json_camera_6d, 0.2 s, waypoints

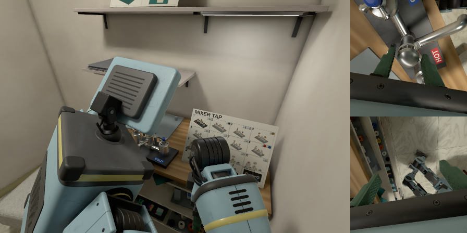R 76 262 483, -2 86 51, -33 47 -82, 110. L -147 88 924, -1 86 50, -95 16 -28, 49. Base. Camera 687, 1 -86 -51
{"right": {"position": [0.076, 0.262, 0.483], "rotation": [0.945, 0.179, -0.275, -0.328, 0.473, -0.818], "gripper": 0.110}, "left": {"position": [-0.147, 0.088, 0.924], "rotation": [0.320, 0.479, -0.817, -0.947, 0.156, -0.279], "gripper": 0.049}, "base": [0.000, 0.000, 0.000]}

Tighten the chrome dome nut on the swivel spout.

{"right": {"position": [0.076, 0.263, 0.483], "rotation": [0.945, 0.179, -0.275, -0.327, 0.473, -0.818], "gripper": 0.110}, "left": {"position": [-0.147, 0.088, 0.924], "rotation": [0.321, 0.479, -0.817, -0.947, 0.156, -0.280], "gripper": 0.032}, "base": [0.000, 0.000, 0.000]}
